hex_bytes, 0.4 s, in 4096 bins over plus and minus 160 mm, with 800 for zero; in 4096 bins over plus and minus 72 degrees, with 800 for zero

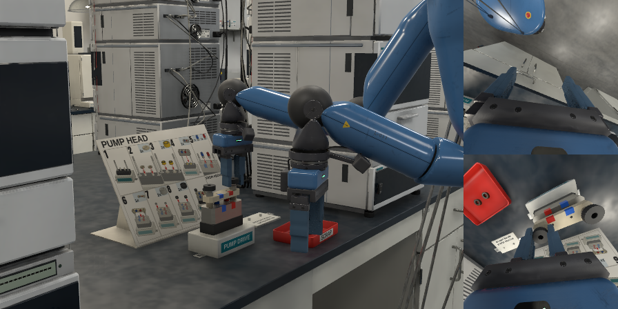R 2 339 1517, 0 100 0, -80 0 -59, 28. L 130 324 1009, 0 100 0, -36 0 -93, 94. Base. Camera 506, 0 18 98, 100 0 0

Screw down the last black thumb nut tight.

802802804801805DB9FFC800800800800800800000800800800
